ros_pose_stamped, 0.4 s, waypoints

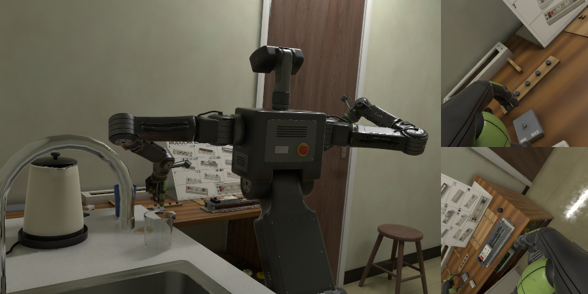R 238 -331 349, 14 95 -29, 50 -32 -80, 96, tips 15 -12 123, 21 106 124, 4 106 125, -13 107 122, -28 104 102. L 374 324 54, 0 0 -100, -100 2 0, 57, tips 16 -11 124, 23 -83 125, 7 -83 125, -10 -40 66, -22 -39 60. Base. Camera -1300 798 534, 91 -40 -14, -39 -92 6
right_pose: {position: {x: 0.2377, y: -0.3314, z: 0.3493}, orientation: {x: -0.785, y: -0.168, z: -0.210, w: 0.557}}
right_gripper: {position: 0.0960}
right_thumb: {thumb_x: 0.0150, thumb_y: -0.0121, thumb_z: 0.1231}
right_index: {index_x: 0.0211, index_y: 0.1057, index_z: 0.1242}
right_middle: {middle_x: 0.0040, middle_y: 0.1064, middle_z: 0.1253}
right_ring: {ring_x: -0.0125, ring_y: 0.1067, ring_z: 0.1216}
right_little: {little_x: -0.0281, little_y: 0.1044, little_z: 0.1022}
left_pose: {position: {x: 0.3744, y: 0.3235, z: 0.0541}, orientation: {x: -0.701, y: 0.714, z: -0.001, w: 0.002}}
left_gripper: {position: 0.0571}
left_thumb: {thumb_x: 0.0155, thumb_y: -0.0106, thumb_z: 0.1242}
left_index: {index_x: 0.0235, index_y: -0.0826, index_z: 0.1251}
left_middle: {middle_x: 0.0066, middle_y: -0.0828, middle_z: 0.1250}
left_ring: {ring_x: -0.0099, ring_y: -0.0401, ring_z: 0.0661}
left_little: {little_x: -0.0215, little_y: -0.0388, little_z: 0.0595}
base: {forward: 0.0000, left: 0.0000, turn_left: 0.000}

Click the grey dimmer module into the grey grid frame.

right_pose: {position: {x: 0.2383, y: -0.3316, z: 0.3491}, orientation: {x: -0.784, y: -0.169, z: -0.211, w: 0.558}}
right_thumb: {thumb_x: 0.0149, thumb_y: -0.0120, thumb_z: 0.1231}
right_index: {index_x: 0.0211, index_y: 0.1056, index_z: 0.1242}
right_middle: {middle_x: 0.0039, middle_y: 0.1063, middle_z: 0.1253}
right_ring: {ring_x: -0.0126, ring_y: 0.1067, ring_z: 0.1216}
right_little: {little_x: -0.0282, little_y: 0.1043, little_z: 0.1022}
left_pose: {position: {x: 0.3745, y: 0.3226, z: 0.0276}, orientation: {x: -0.700, y: 0.714, z: -0.002, w: 0.002}}
left_gripper: {position: 0.0570}
left_thumb: {thumb_x: 0.0155, thumb_y: -0.0102, thumb_z: 0.1242}
left_index: {index_x: 0.0235, index_y: -0.0825, index_z: 0.1251}
left_middle: {middle_x: 0.0061, middle_y: -0.0830, middle_z: 0.1250}
left_ring: {ring_x: -0.0099, ring_y: -0.0401, ring_z: 0.0659}
left_little: {little_x: -0.0213, little_y: -0.0387, little_z: 0.0596}
base: {forward: 0.0000, left: 0.0004, turn_left: 0.000}
